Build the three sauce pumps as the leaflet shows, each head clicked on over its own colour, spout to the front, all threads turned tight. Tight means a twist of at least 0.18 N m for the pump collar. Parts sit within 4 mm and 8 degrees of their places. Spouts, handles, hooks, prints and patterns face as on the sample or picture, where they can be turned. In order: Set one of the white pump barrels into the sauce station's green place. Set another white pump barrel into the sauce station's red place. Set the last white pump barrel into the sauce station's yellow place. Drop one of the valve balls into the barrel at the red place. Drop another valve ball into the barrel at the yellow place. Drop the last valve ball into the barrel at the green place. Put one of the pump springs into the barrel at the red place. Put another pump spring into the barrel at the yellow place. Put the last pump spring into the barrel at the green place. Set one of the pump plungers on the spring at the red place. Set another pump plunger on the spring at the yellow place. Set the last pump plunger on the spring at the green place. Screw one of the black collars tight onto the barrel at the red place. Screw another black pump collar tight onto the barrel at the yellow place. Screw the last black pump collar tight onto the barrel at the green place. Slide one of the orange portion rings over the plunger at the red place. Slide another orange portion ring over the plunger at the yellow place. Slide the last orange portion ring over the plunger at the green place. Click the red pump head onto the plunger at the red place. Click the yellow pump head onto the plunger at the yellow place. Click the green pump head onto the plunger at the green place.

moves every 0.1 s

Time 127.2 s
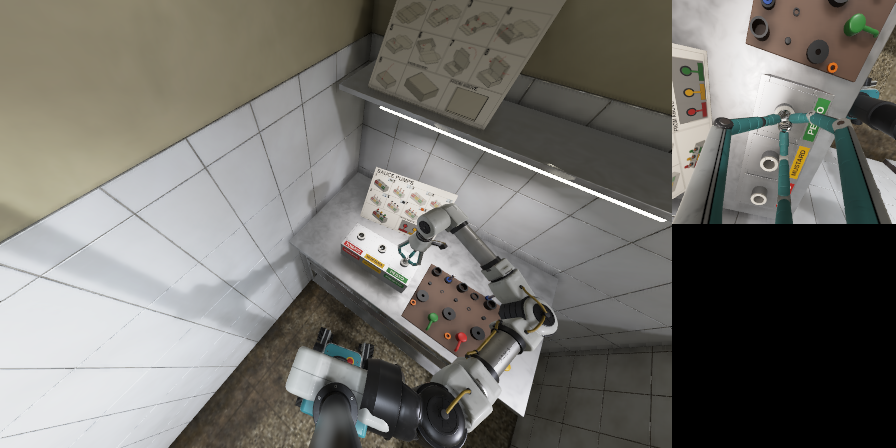C558 R580728350500600500424500435017t500487699i513508699m485509699e632666279

R497487502
R497490501
hold
hold
hold
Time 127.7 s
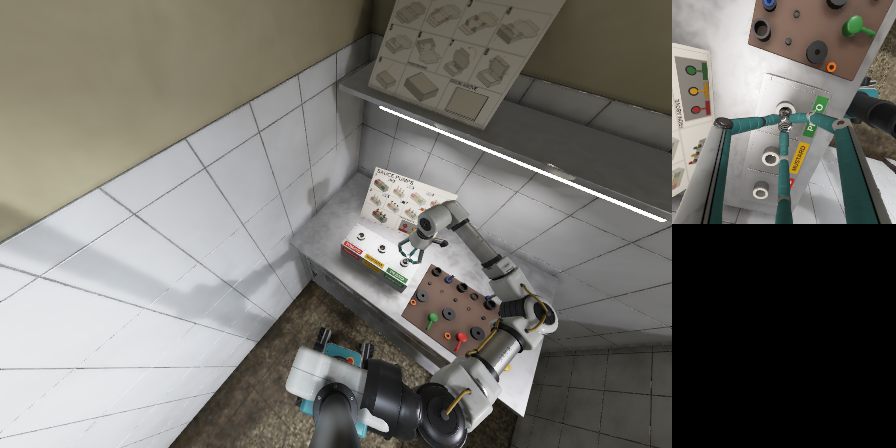C558 R579725351500600500424500435017t500487699i513508699m485509699e632665280

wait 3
R500501499499500504500
R502503498499500507500
R502506498
R501508498500500503500
R498509499
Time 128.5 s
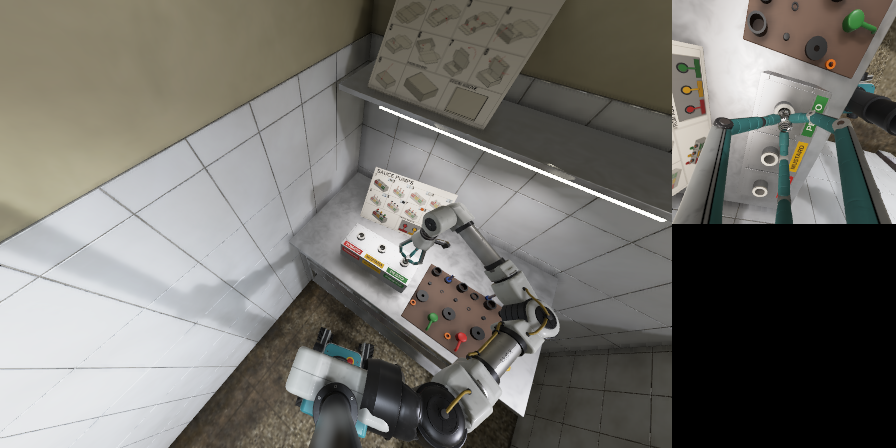C558 R580727351494600499424495435017t500487699i513508699m485509699e632667278

R498508499
R498506499
hold
hold
hold
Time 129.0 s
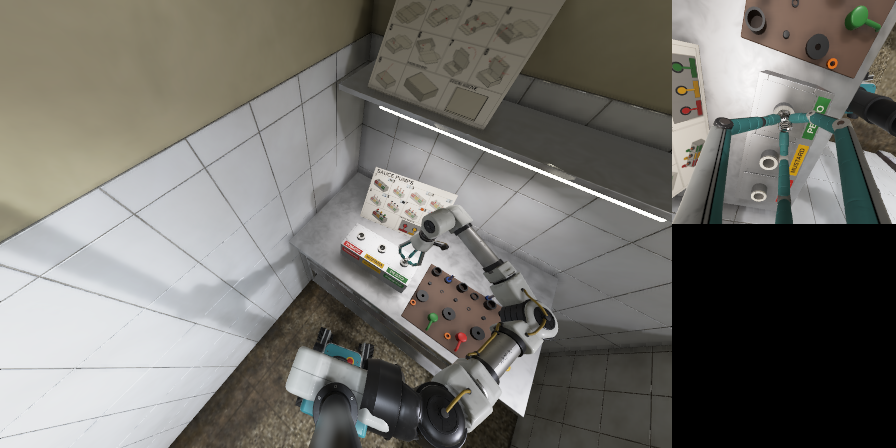C558 R580730350493600499424495435017t500487699i513508699m485509699e633668277

R499505500
R499511500
R499516499t499503499i489498497
R498515499
R498509499
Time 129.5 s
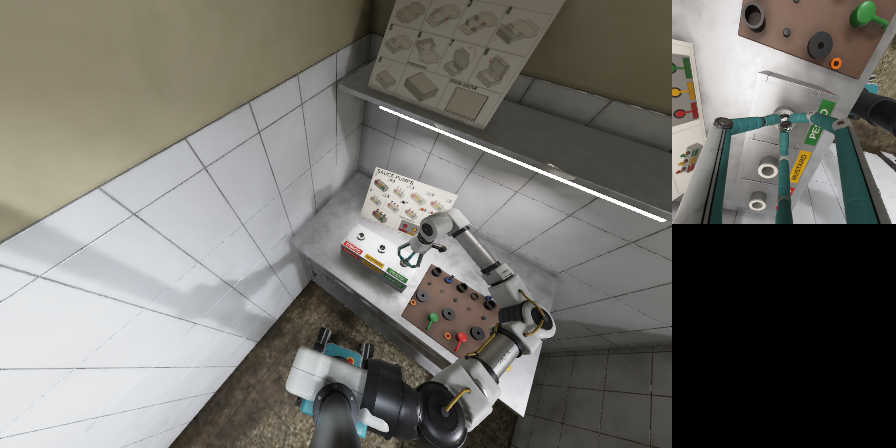C558 R580735350493600499424495435018t500487699i513508699m485509699e633670277

hold
R499500500
hold
R499499499
Ri491498498m510496497
Rt500501500i497499499m504499499
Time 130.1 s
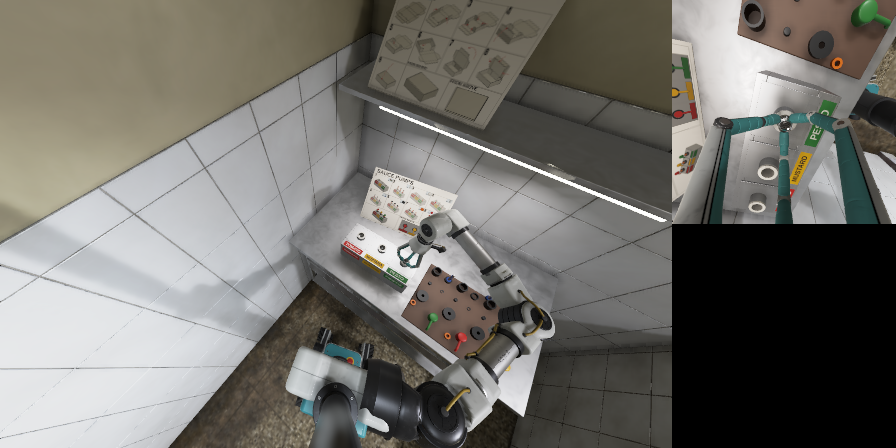C558 R580736351493600499424495435018t500487699i513508699m485509699e633671277

R499498499t500499500i501500500m499500500
Rt500498500i501501500m499501500
R499497500t500498500i502501500m499501500
R499493500t500497500i502502500m498501500
R500488499t500494500i504502500m496502500
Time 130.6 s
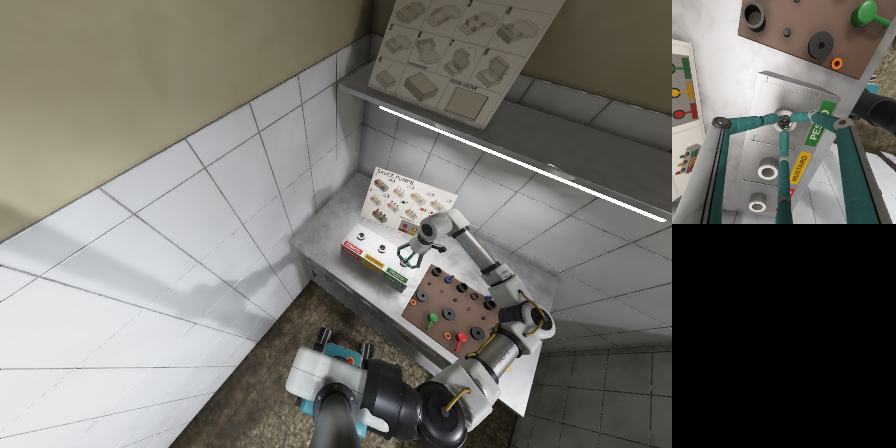C558 R580735351493600499424495435023t500484699i516509699m483510700e633670277

R509485497t500494500m497501500
R520485495500500499500m499500500
R536489492
R548494490500500498500t500499501i501500500
R556500489500500498500
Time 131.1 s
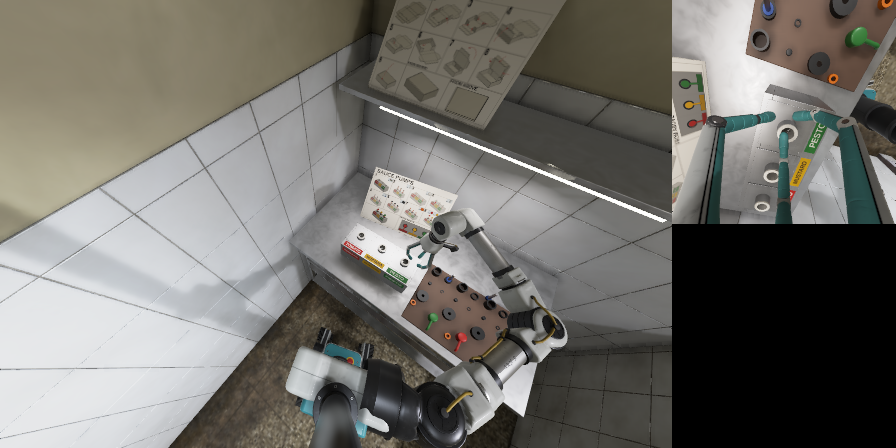C558 R592730349494600499424495435031t500478699i519511700m480511700e637668271

R558505488500500498500
R558509488500500498500
R557511488500500497500e511496472
R557513489
R555515489
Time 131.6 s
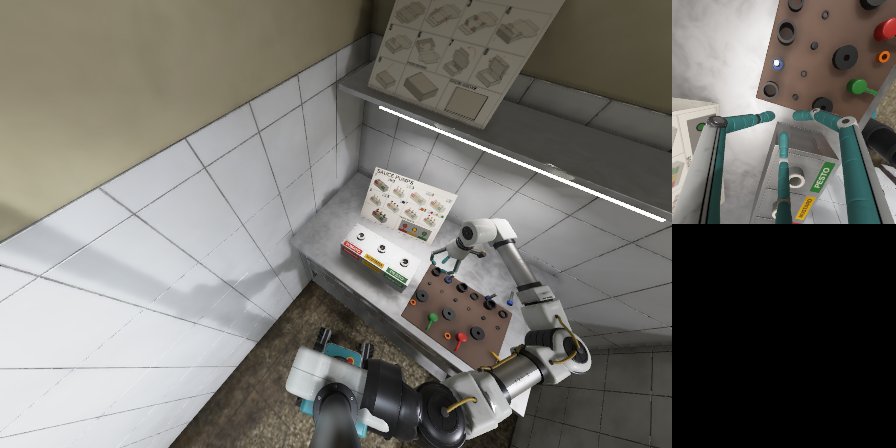C558 R618734344497600499424498435032t500478700i519511700m480511700e642666258

R552517490501500498500
R547519490
R534518493501500497500
R521515495
R509509498
